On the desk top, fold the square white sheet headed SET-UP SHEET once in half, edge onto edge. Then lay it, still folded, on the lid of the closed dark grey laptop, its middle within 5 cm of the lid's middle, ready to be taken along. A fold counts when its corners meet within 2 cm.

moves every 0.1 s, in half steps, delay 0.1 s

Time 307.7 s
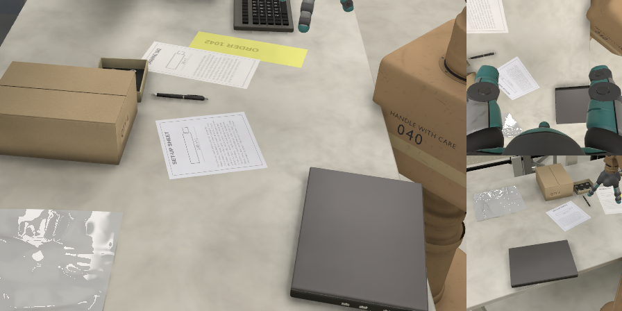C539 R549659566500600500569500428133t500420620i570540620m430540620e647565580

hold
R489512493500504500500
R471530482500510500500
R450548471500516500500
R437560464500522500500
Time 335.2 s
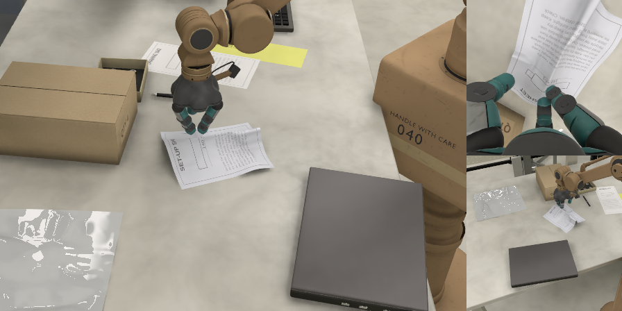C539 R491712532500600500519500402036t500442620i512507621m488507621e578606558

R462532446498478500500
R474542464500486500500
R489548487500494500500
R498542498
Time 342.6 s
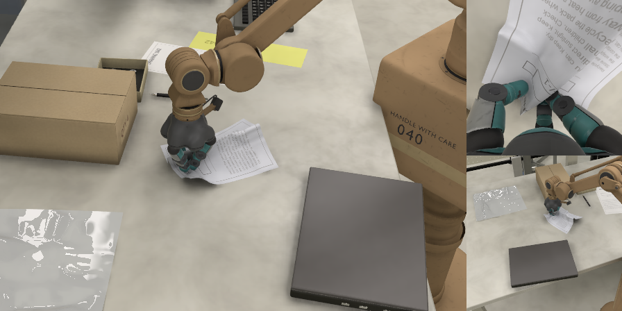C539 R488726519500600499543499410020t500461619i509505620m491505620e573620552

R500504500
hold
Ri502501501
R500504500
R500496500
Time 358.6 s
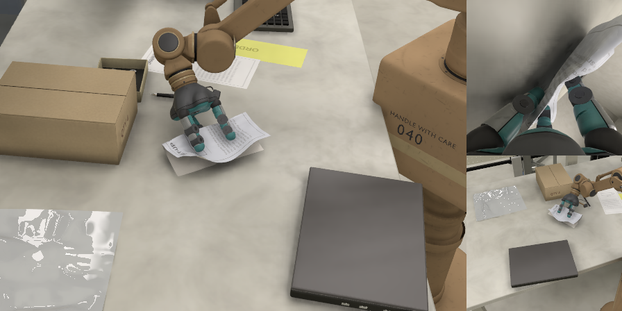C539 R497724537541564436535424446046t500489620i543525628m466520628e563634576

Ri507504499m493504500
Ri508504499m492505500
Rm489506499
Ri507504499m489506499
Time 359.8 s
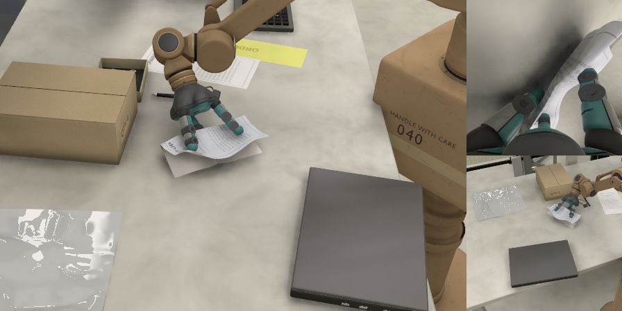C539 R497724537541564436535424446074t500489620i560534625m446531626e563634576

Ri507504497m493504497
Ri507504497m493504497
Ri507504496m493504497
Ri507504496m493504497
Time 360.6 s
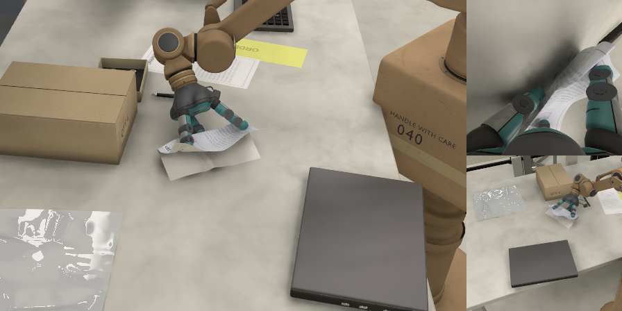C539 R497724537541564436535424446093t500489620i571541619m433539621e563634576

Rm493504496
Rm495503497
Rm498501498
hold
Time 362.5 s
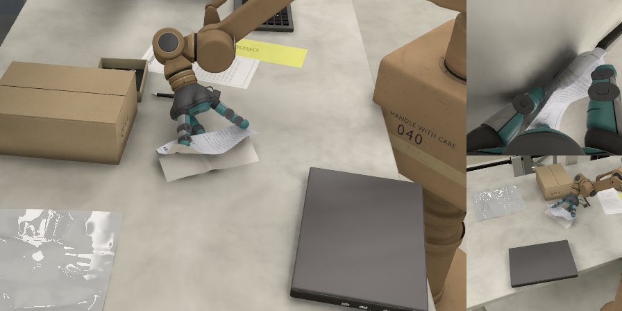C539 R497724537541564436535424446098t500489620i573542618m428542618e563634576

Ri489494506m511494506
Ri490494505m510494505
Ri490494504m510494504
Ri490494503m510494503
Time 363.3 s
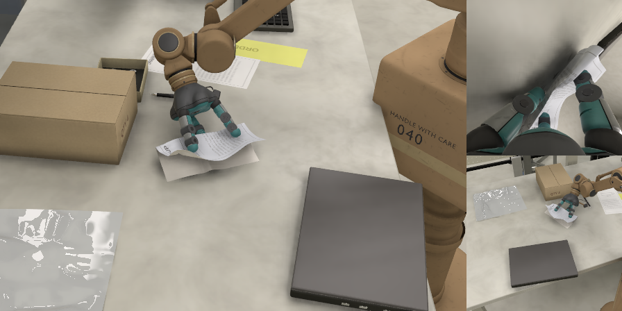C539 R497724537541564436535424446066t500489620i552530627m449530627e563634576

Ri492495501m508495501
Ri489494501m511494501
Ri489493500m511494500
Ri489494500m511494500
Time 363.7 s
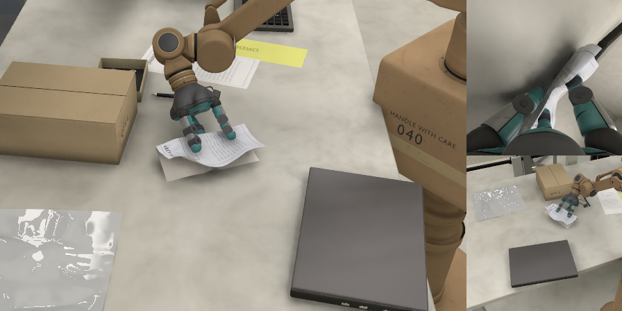C539 R497724537541564436535424446048t500489620i540523628m460523628e563634576

Ri490494499m510494499
Ri490494499m510494499
Ri489494498m511494498
Ri489494497m511494497
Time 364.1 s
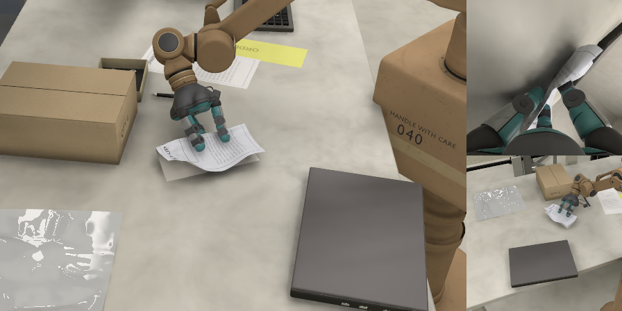C539 R497724537541564436535424446030t500489620i528516627m472516627e563634576

Ri490494497m510494497
Ri491495497m509495497
Ri492496497m508496497
Ri492495497m508496497
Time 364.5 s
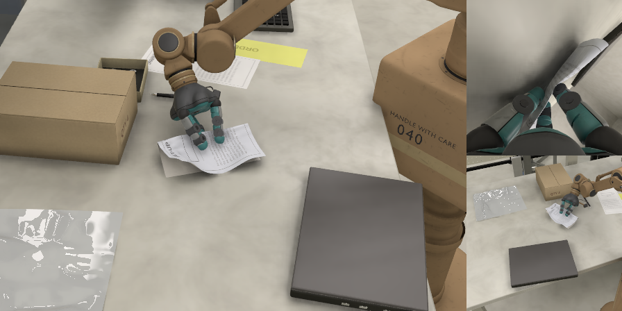C539 R497724537541564436535424446016t500489620i519511625m480511625e563634576

Ri492495496m508495496
hold
hold
hold
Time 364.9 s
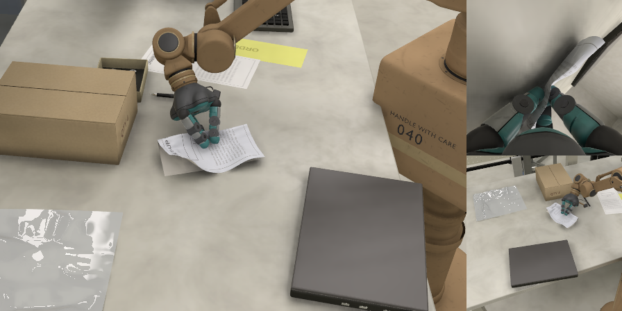C539 R497724537541564436535423446005t500489620i511506621m487507622e563634576

Rm503498499
hold
Rm502499499
hold
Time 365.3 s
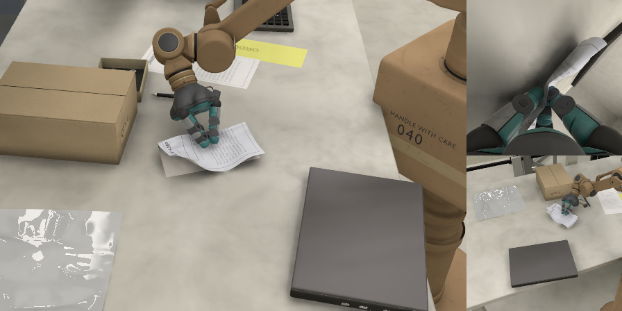C539 R497724537541564436535424446004t500488620i511506621m489507621e563634576

hold
R500498500508500505500
R502496498517500511500
R504496496525500514500
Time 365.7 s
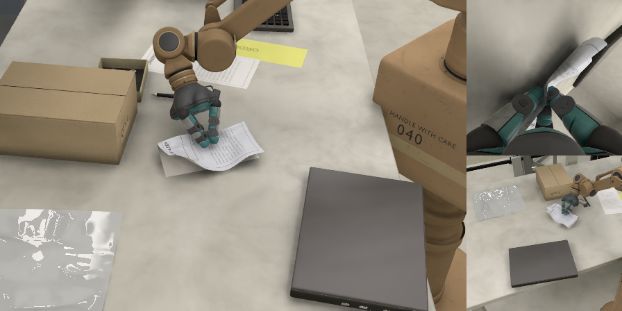C539 R497724537540568438537426443004t500488620i511506620m489506621e563633576

R504496496529500518500
R504496494531500520500
R504496496531500520500
R504496496531500520500
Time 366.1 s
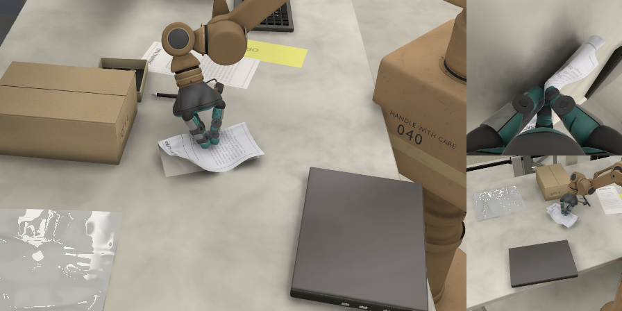C539 R498724536530583453545444430004t500488620i510506620m489506621e567623572

R504496496531500520500
R504496496531500520500
R504496496531500520500
R504496494531500520500
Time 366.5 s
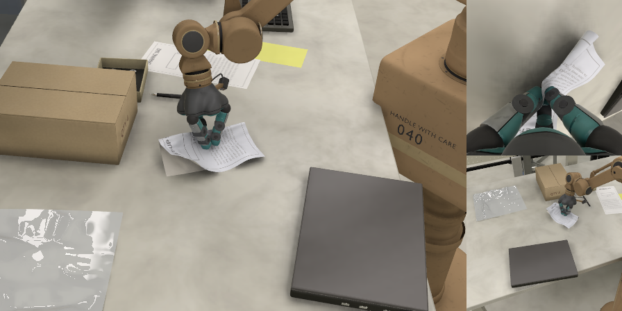C539 R498723535518595473551468421004t500488620i510506620m489506621e572614567

R504496494531500520500
R504498496529500520500
R504498496529500518500
R504498496525500516500
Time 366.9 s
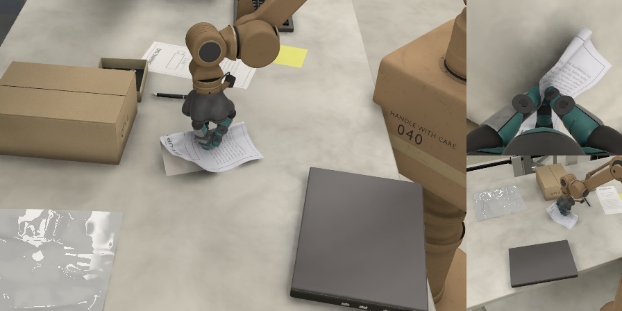C539 R499723535504600493554492416004t500488621i510506620m489506621e576608561

R502498496521500513500
R502498498513500507500
hold
hold
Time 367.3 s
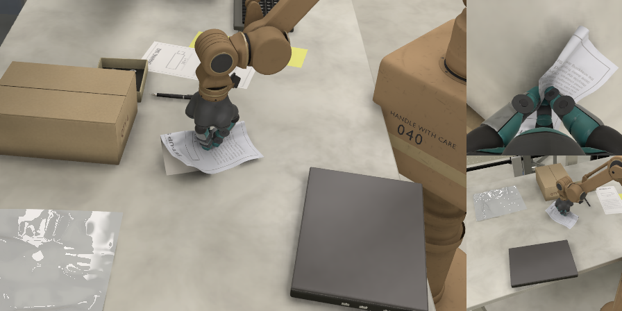C539 R499722534496600506554507416004t500488621i510506620m489506621e579606557

hold
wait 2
Rt500501500
Rt500488503
hold
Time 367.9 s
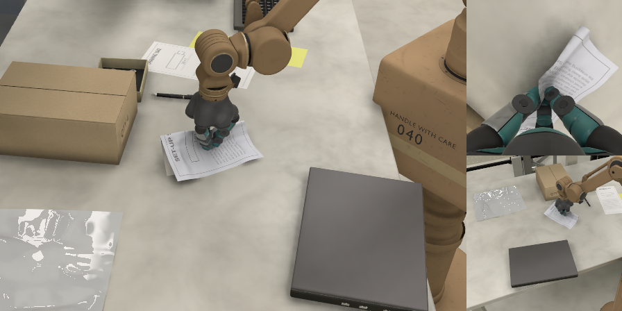C539 R499722534496600506554507416004t500486621i510506620m490506620e579606557

Rt500488503
Rt500481503
Rt500478503
Rt500476502
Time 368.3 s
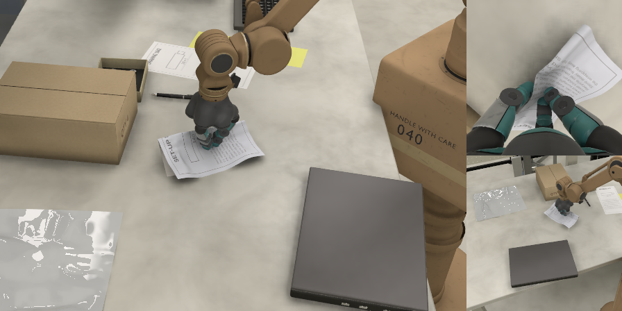C539 R499722534496600506554507416016t500467625i510505620m490506620e579606557

Rt500475500
Rt500474497
Rt500475495
Rt500478494
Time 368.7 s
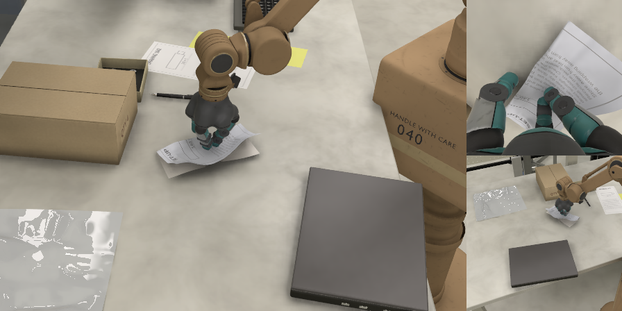C539 R499722534496600506554507416036t500437624i510505620m490506620e579606557

hold
hold
hold
hold
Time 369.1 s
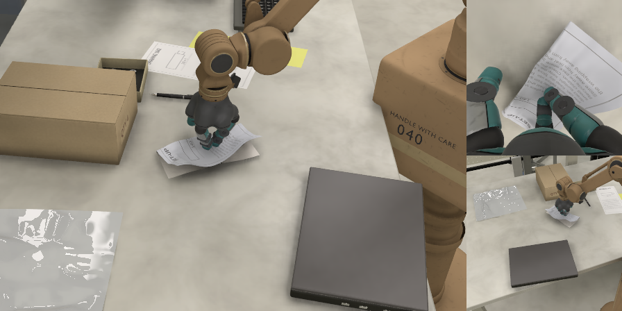C539 R499722534496600506554507416045t500424620i510505620m490506620e579606557

R500476500
R500454500
R502444502
R502450502
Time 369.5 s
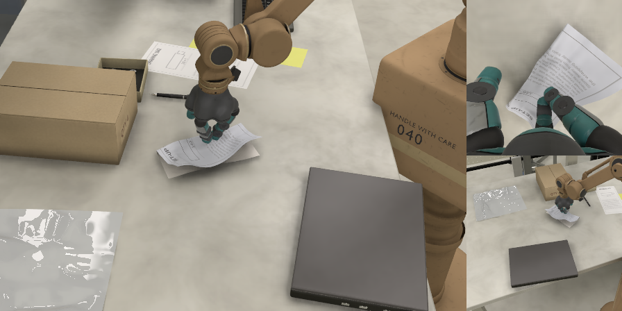C539 R499715534496600506554507416045t500423620i510505620m490506620e582602558

R500468500
hold
hold
hold
R485520513502508502500
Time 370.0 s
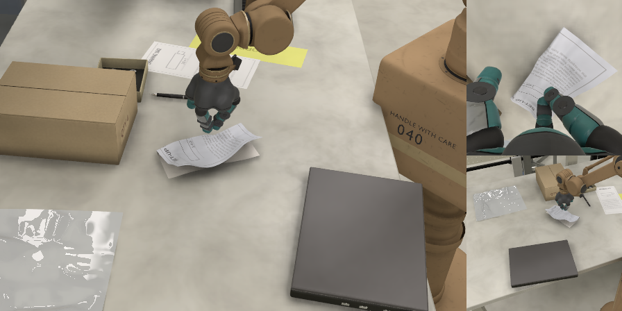C539 R499711534496600506554507416045t500423620i510505620m490506620e583600558

R470542526504516502500
R466558528504518502500
R476562524504514502500
R489552513
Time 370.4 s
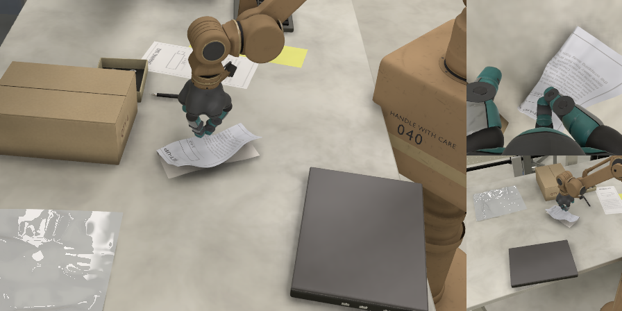C539 R493720538496600508545509411045t500423620i510505620m490506620e577609559

R496538504
R500520500
hold
hold
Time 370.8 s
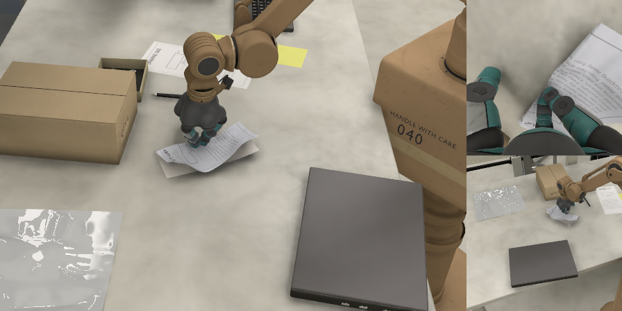C539 R492726539496599509544510411045t500423620i509505620m491505620e575612558

hold
hold
Rm499500500
hold
R500504500
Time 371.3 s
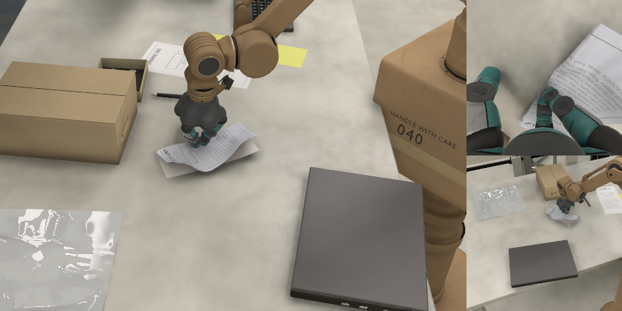C539 R493726539496599509544510411044t500423620i509505620m491505620e575612558

R496482498
R488460495i502501501m498501501
R473464486
R461486479m498501501
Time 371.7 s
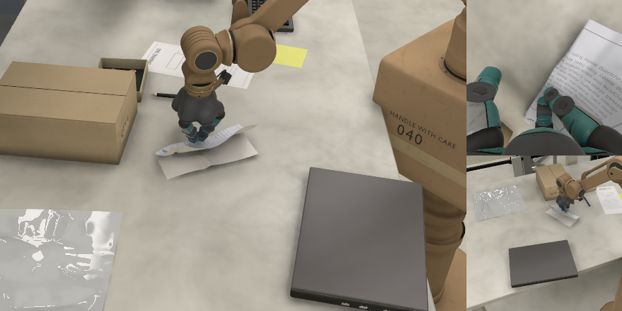C539 R491721539496599509544510411044t500423620i509505620m491505619e576610558

R467516484
R486532493
R500532500
R502518500
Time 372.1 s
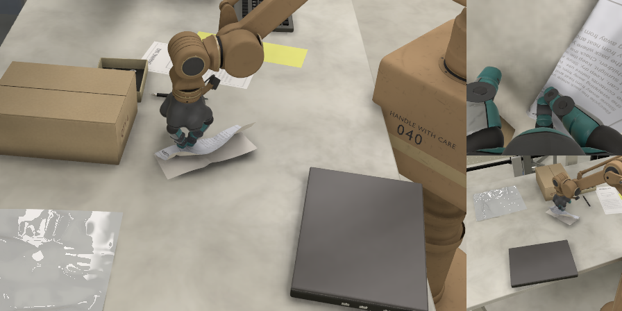C539 R486725536496599509544510411044t500423620i509505620m491505619e573616557

R498486498
R490462497
R475464488
R465486480
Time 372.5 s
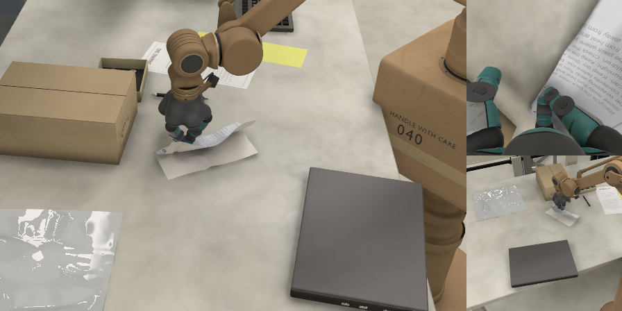C539 R484721535496599509544510411044t500423620i510506620m491505619e573615557

R471516484
R488534495
R500532500
R502522502
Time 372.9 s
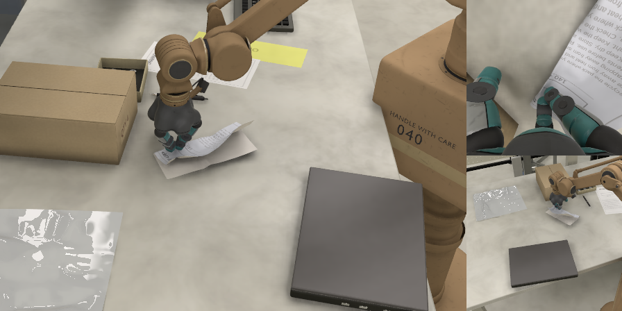C539 R480725533496599509544510411044t500423620i510506620m491505619e571622556

R500512500
hold
Rm497502502
hold
Ri503502502m496503503
hold
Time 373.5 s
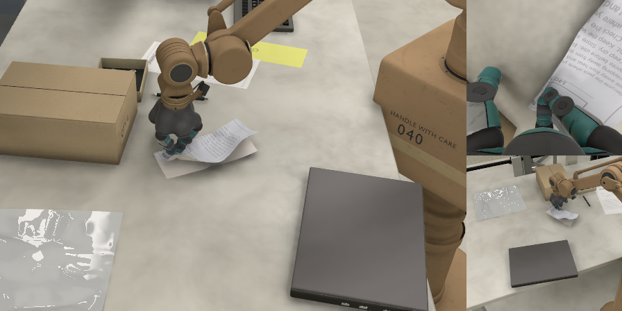C539 R480726533496600509544510411044t500423620i509505620m491505620e570622555

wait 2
R498506504
R496506506
R495504510
R493504513
hold
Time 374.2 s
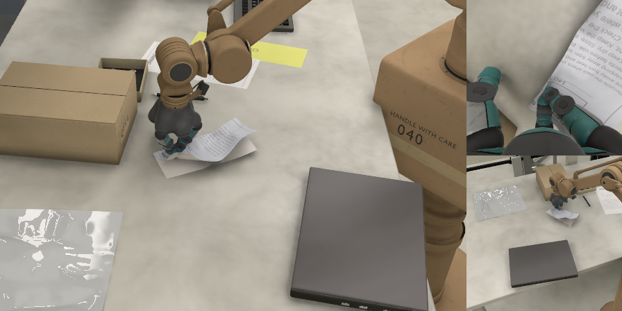C539 R479726534496600509544510411045t500423620i509505620m491505620e570623556

Ri499500500m499500500
Ri498499499m501500500
Ri497498498
Ri496498498m499500501
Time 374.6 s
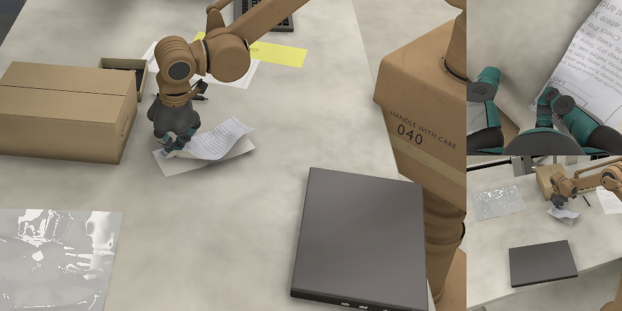C539 R479726534496600509544510411044t500423620i509505620m491505620e570623556

Ri496498497
R500504502i500500499m501500500
Ri502501501
Rm499500501
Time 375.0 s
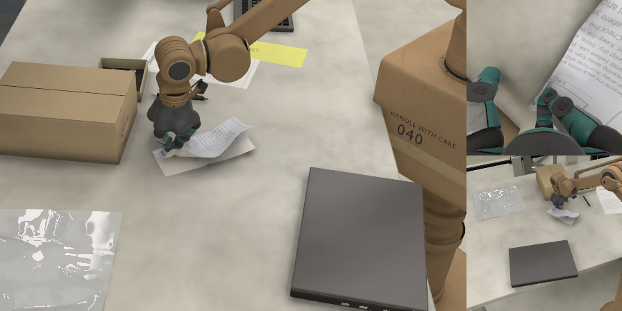C539 R479726534496599509544510411043t500423620i508504619m491505620e570623556

hold
R500496502m501500499
R500478500
R502468504m499500500
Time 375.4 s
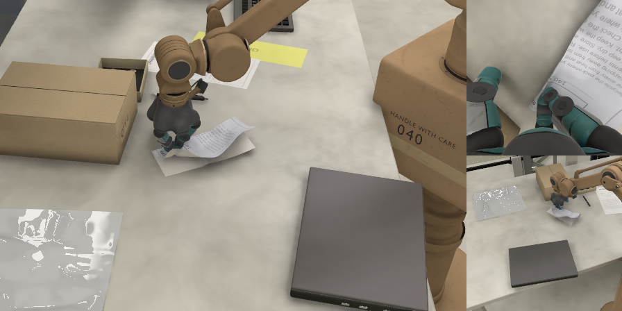C539 R479724535496599509544510411044t500423620i509505619m491505619e571621557

R511474513
R511486517
R507494512m498501501
hold
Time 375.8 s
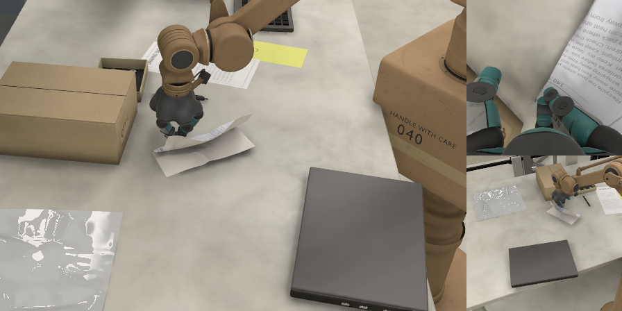C539 R480721537496599509544510411044t500423620i509505620m491505619e572618558

hold
hold
hold
hold
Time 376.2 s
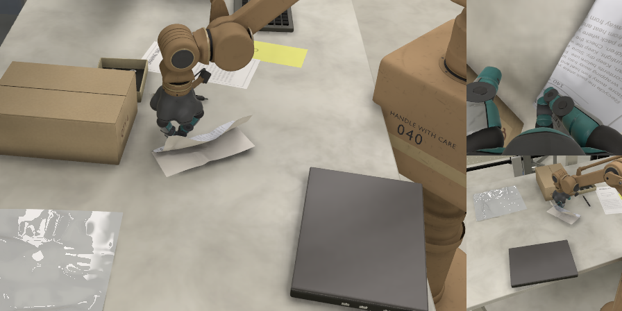C539 R480721537496599509544510411044t500423620i509505620m491505620e572617558

hold
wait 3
R502510506
R503520510
R501520512
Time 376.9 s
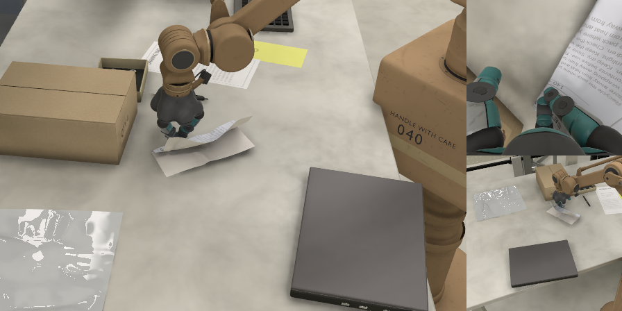C539 R481722538496599509544510411044t500423620i509505620m491505620e572618558

R497516512
R497516510
R498518506
R498512502
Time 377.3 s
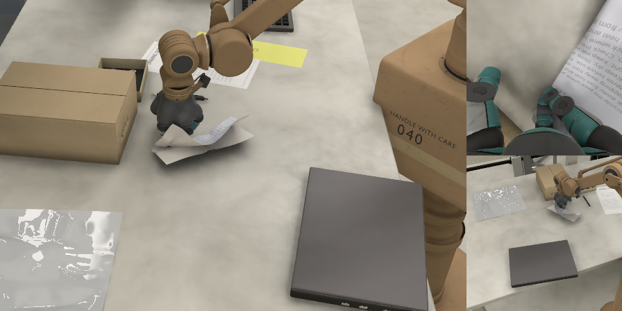C539 R480726540496599509544510411044t500423620i509505620m491505620e571620559

hold
Ri502501502m497502502
hold
Ri503502502m496502503
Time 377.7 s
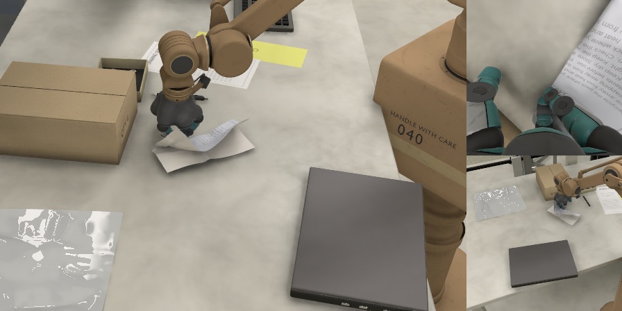C539 R480726540496600509544510411045t500423620i509505620m491505620e570620559

Ri501501501
Ri496498498m497502502
hold
hold
